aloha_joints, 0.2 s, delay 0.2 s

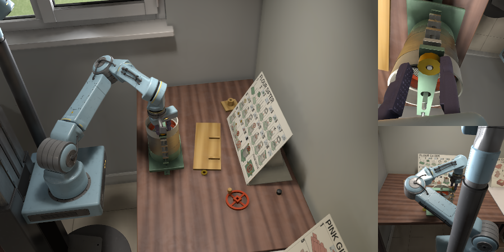R joints -66 73 -110 121 24 121 146, 438 77 222, 0 0 -100, -93 -38 0, 36. Torso joints 515. Camera 468 -950 1153, 6 74 -67, 99 -12 -4
[-1.150, 1.273, -1.920, 2.120, 0.415, 2.103, 2.555, 0.50, 0.515]

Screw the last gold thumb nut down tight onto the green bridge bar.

[-1.205, 1.174, -1.949, 2.039, 0.299, 2.110, 2.543, 0.45, 0.515]
